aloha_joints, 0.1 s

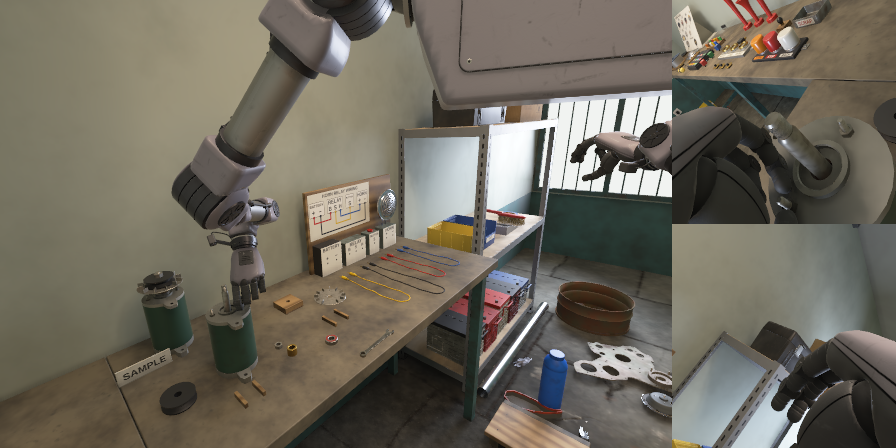R joints -4 11 124 39 -35 -23, 544 -221 428, 71 29 -65, 60 24 76, 36, tips 15 22 124, 23 73 126, 5 73 125, -11 40 66, -27 38 59. L joints -6 44 75 58 -109 -160, 215 555 151, 0 0 -100, 86 50 0, 4, tips 16 -33 109, 22 -60 110, 5 -43 74, -11 -40 66, -27 -38 59. Torso joints 713. Base. Camera -386 118 556, 91 29 -29, 29 -96 -6
[-0.098, 0.765, 1.313, 1.016, -1.900, -2.795, 0.04, 0.016, -0.033, 0.109, 0.022, -0.060, 0.110, 0.005, -0.043, 0.074, -0.011, -0.040, 0.066, -0.027, -0.038, 0.059, -0.074, 0.199, 2.159, 0.688, -0.613, -0.403, 0.38, 0.015, 0.022, 0.124, 0.023, 0.073, 0.126, 0.005, 0.073, 0.125, -0.011, 0.040, 0.066, -0.027, 0.038, 0.059, 0.713, 0.000, 0.000, 0.000]

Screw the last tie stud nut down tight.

[-0.114, 0.832, 1.262, 1.234, -1.801, -2.574, 0.04, 0.016, -0.033, 0.109, 0.022, -0.060, 0.110, 0.005, -0.044, 0.073, -0.011, -0.040, 0.066, -0.027, -0.038, 0.059, -0.075, 0.199, 2.159, 0.688, -0.613, -0.403, 0.38, 0.015, 0.021, 0.124, 0.023, 0.073, 0.126, 0.005, 0.073, 0.125, -0.012, 0.040, 0.065, -0.027, 0.038, 0.059, 0.713, 0.000, 0.000, 0.000]
